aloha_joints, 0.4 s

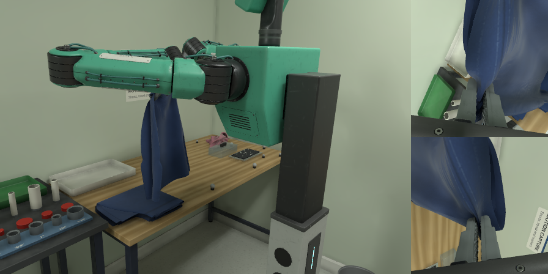R joints 97 13 -82 120 60 -106 -9, 510 36 538, 66 -1 -75, 71 33 62, 5. L joints 96 50 -85 144 57 -91 22, 478 163 509, 68 -7 -73, -70 -35 -62, 8. Torso joints 851. Base. Camera -554 910 702, 67 -69 -27, -71 -71 3
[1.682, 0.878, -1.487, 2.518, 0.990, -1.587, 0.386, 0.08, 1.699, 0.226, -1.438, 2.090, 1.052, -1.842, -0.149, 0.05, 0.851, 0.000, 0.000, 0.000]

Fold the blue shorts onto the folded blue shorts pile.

[1.681, 0.872, -1.488, 2.512, 0.989, -1.588, 0.387, 0.05, 1.698, 0.232, -1.438, 2.091, 1.050, -1.838, -0.155, 0.00, 0.851, -0.098, 0.044, 0.050]
